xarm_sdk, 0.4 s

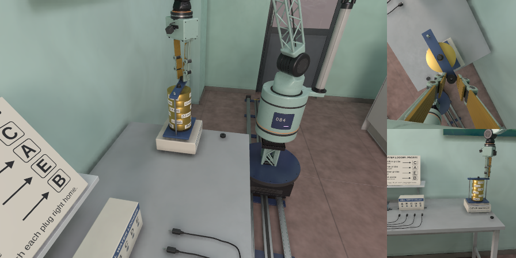R 493 -570 325, 0 0 -100, -59 -81 0, 37. Base. Camera 1485 -329 701, -82 -16 -55, -19 98 0
arm.set_servo_cartesian([493.4, -569.8, 324.8, 179.9, -0.2, -36.3])
arm.set_gripper_position(177)
base.move(0.0, 0.0, 0.0)

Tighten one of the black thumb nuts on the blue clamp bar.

arm.set_servo_cartesian([493.3, -569.7, 324.8, 179.9, -0.2, 0.8])
base.move(-0.1, 0.0, 0.0)
